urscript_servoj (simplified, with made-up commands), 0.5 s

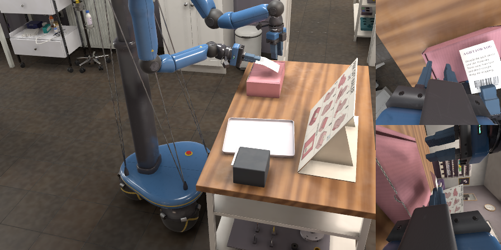R joints -46 -8 99 -75 -48 -11, 512 3 144, 98 -1 -17, 17 0 98, 0. L joints -13 28 84 -1 -107 -17, 591 98 129, 7 0 -100, -50 -86 -3, 33. Torso joints 763. Base. Camera 738 -1763 990, -26 79 -56, 96 27 -8
right: servoj([-0.8035, -0.1352, 1.7297, -1.3122, -0.8320, -0.1923])
right: rq_move(255)
left: servoj([-0.2333, 0.4805, 1.4592, -0.0158, -1.8728, -0.3026])
left: rq_move(165)
set_torso([0.763])
set_base([0.000, 0.000, 0.0000])

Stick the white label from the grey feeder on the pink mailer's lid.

right: servoj([-0.8100, -0.1250, 1.6400, -1.3867, -0.8300, -0.0822])
right: rq_move(254)
left: servoj([-0.3310, 0.5350, 1.3597, -0.0223, -1.8293, -0.2062])
set_base([0.000, 0.000, -0.0003])
